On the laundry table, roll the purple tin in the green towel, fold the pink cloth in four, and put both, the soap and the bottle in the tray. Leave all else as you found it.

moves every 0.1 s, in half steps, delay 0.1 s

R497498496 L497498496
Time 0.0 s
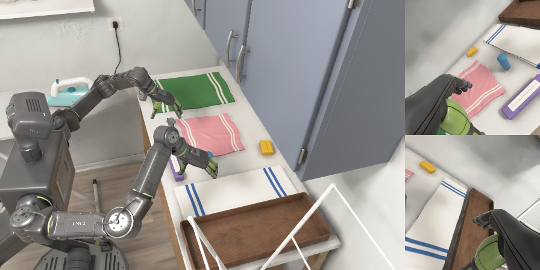C543 R502746468499600500599501511096t515488623i521606624m504606625r487607622l472604602e448735405 L469755554500600500401500490096t515512623i521394624m504394625r487393622l472396602e395748594

R497494496 L499492497
R498482499e501484503 L499480497e500484500
R498466499e501468503 L496464498e500468500
R496452498e499456502 L496452498e500458500
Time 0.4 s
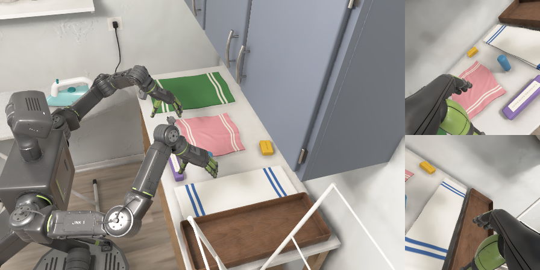C543 R502744468499600499599501511096t515488623i521606624m504606625r487607622l472604602e448734405 L469752554500600500400500490096t515512623i521394624m504394625r487393622l472396602e396746594

R497448496e498454504 L498448499e504456497
R499452497e500458504 L499452497e504460497
R498456499e501460503 L497458496e503460499
R496458498e500458500 L497458496e500458500
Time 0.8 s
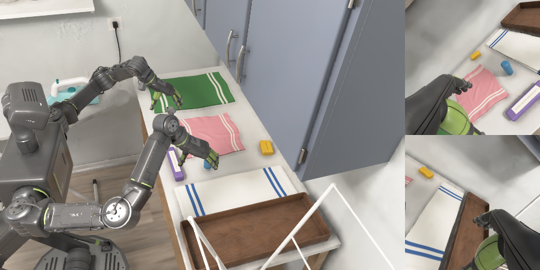C543 R502733468499600499599501511096t515488623i521606624m504606625r487607622l472604602e447724406 L469741554500600499401500490096t515512623i521394624m504394625r487393622l472396602e396737593

R497458496e500460500 L498456499e500460500
R497458496e500462500 L496458498e500462500
R497458496e502460501 L497458496e500460500
R496466498e501464498 L497464496e497462501
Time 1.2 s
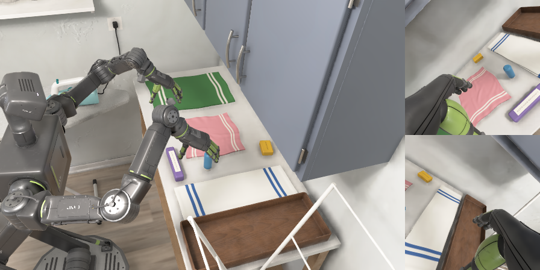C543 R502724468499600499599501511096t515488623i521606624m504606625r487607622l472604602e447715406 L469732554500600500401500490096t515512623i521394624m504394625r487393622l472396602e396728594

R497480496e501478498 L498478499e496474503
hold
L497498496
hold
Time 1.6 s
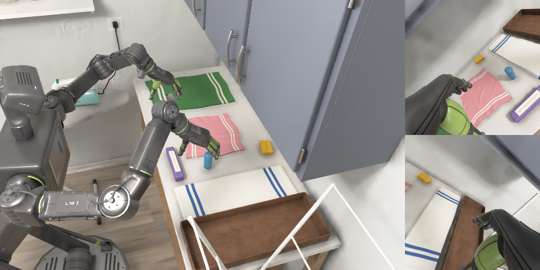C543 R502721468499600499599501511096t515488623i521606624m504606625r487607622l472604602e448710405 L469729555500600500401500490096t515512623i521394624m504394625r487393622l472396602e395722594

hold
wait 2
Li501500500r500508501l500501501
Li502500500m501500500r500538496l502520507
Li502500500m502500500r502563471l505552498
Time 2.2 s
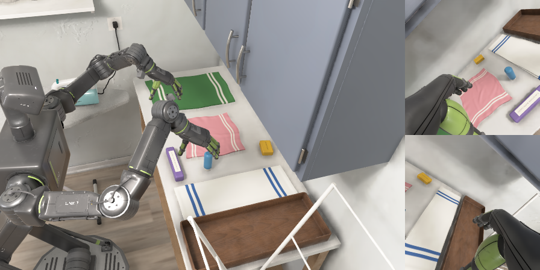C543 R502721468499600499599501511096t515488623i521606624m504606625r487607622l472604602e447710405 L469729554500600500401500490096t515512623i522395624m504394625r488398622l472397603e395722594

Lr502554450l507563471
Lr503528451l505542452
hold
Ll501500484
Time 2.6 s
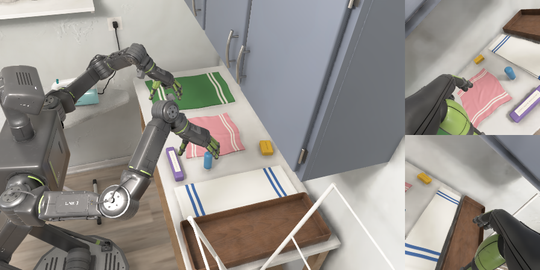C543 R502721468499600499599501511096t515488623i521606624m504606625r487607622l472604602e447710405 L469729554500600500401500490096t515512623i523394624m506394625r490460572l479462570e395722594

Lr500499497l501500498
Lr500500499l500500498
Ri501500500r500492501l500499501 Lr500500499l500500498
Ri502500500m501500500r500462496l502480507 Lr500500499
Rm502500500r502437471l505448498 Ll500500499
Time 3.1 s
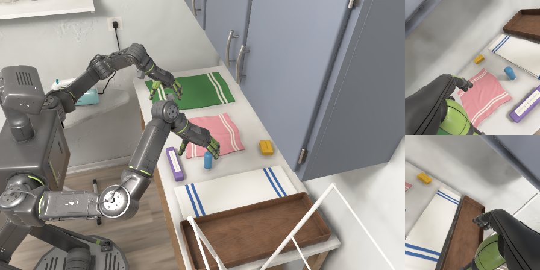C543 R502721468499600499599501511096t515488623i522605624m504606625r487602622l472603603e447710405 L469729554500600500401500490096t515512623i523394624m506394625r490460567l479461561e395722594

Ri502500500m502500500r502446450l507437471
Rr502473451l505458452
Rr501495472
Rl500500482
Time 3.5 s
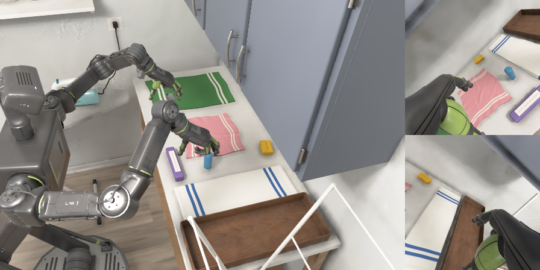C543 R502721468499600499599501511096t515488623i524605624m506606625r489540572l479538570e447710405 L469729554500600500401500490096t515512623i523394624m506394625r490460566l479461560e395722594

hold
R498498499r500500498l501500498
R496500503504500502500
R494506511509500505500r500500499
R492514519516500509500e502510496
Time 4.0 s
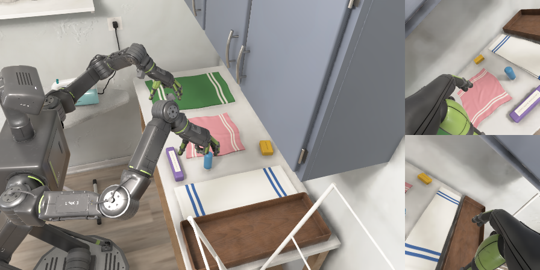C543 R502721469499600500599501511096t515488623i524605624m506606625r490540566l479539560e448710405 L469729554500600500401500490096t515512623i523394624m506394625r490460566l479461560e395722594

R488520526523502512500e503514495
R485522533530502516500e502520492
R480524541536504522500e504528497
R474524548542506527500e505532498
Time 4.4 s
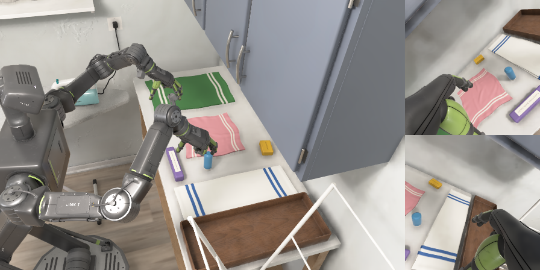C543 R500725475490598517599508511096t515488623i524605624m506606625r490540566l479539560e448713404 L469729554500600500401500490096t515512623i523394624m506394625r490460566l479461560e395722594

R469520554549508536500e505534496
R465516556552510542500e502536492
R462508557556514548500e503542495
R461498556560518557500e500546491 Le500498500
